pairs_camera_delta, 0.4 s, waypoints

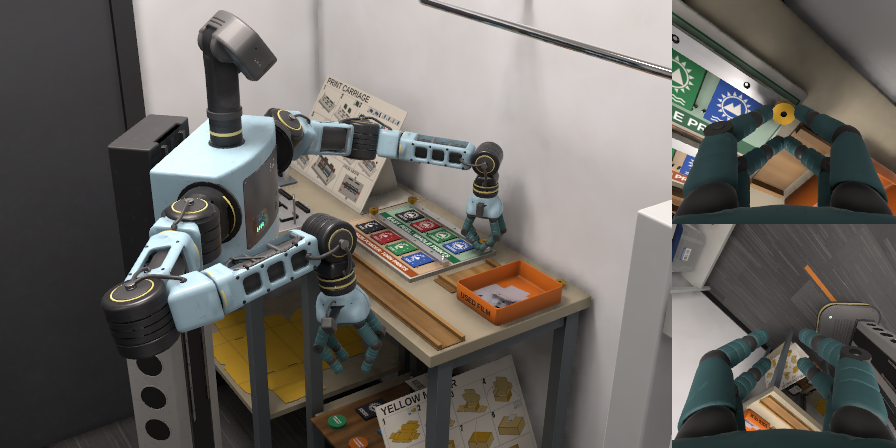R 29 219 1432, 18 90 39, -95 7 29, 30, tips 19 -23 131, 19 23 131, -19 23 131, -19 -23 131. L 355 48 2140, 2 90 44, 91 17 -38, 17, tips 19 16 131, 19 -17 131, -19 -5 127, -19 6 126. Base. Camera 1018, -2 -90 -44

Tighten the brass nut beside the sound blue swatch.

R: position x=+0 y=+0 z=-1 rotation rx=+0.1 ry=+0.0 rz=-0.1 grip=+1 thumb thumb_x=+0 thumb_y=+0 thumb_z=+0 index index_x=+0 index_y=+1 index_z=+1 middle middle_x=+0 middle_y=+0 middle_z=+0 ring ring_x=+0 ring_y=-1 ring_z=-1 | L: position x=-12 y=-7 z=+14 rotation rx=+1.1 ry=+58.0 rz=+28.5 grip=-14 thumb thumb_x=+0 thumb_y=-17 thumb_z=-7 index index_x=+0 index_y=+24 index_z=-11 middle middle_x=+0 middle_y=+11 middle_z=-6 ring ring_x=+0 ring_y=-11 ring_z=-6 | base forward=+0 left=+0 turn_left=+0.0
